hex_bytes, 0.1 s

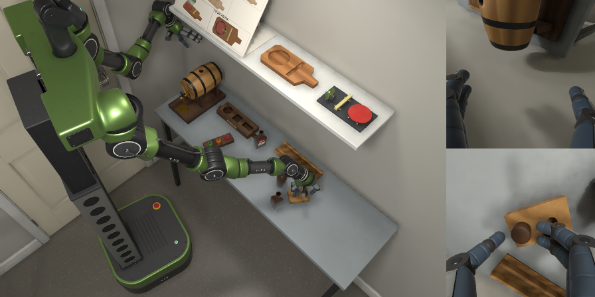R 366 1573 783, 15 99 -2, -98 16 12, 44, tips 0 -31 145, 12 30 146, -12 30 146. L -158 1377 1539, 74 63 -24, -46 73 51, 126, tips 0 79 143, 12 -78 144, -12 -78 145. Base. Camera 1617, 0 84 54, 100 0 0

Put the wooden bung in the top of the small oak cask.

800800800800800800D0F8008008008008008008008008007FE800804800800800000800800800800800800800800800800800800
